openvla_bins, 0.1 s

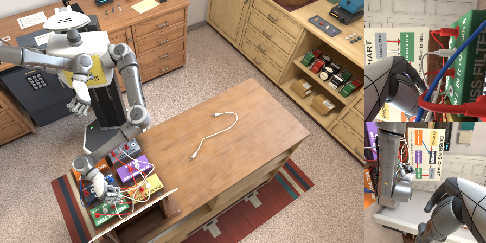R -488 -32 1138, -60 78 17, 68 61 -39, 12, tips 16 31 122, 18 71 124, 6 47 80, -11 44 71. L -288 349 1185, 81 37 46, -13 -65 75, 2, tips 17 -37 122, 19 -62 124, 7 -48 69, -11 -46 62. Base. Camera 1288, 2 -55 -83

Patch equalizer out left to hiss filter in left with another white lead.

128 128 127 128 128 128 29 128 128 128 128 128 128 128 128 128 128 128 128 128 129 129 131 129 128 0 128 128 128 128 128 128 128 128 128 128 128 128 128 128 128
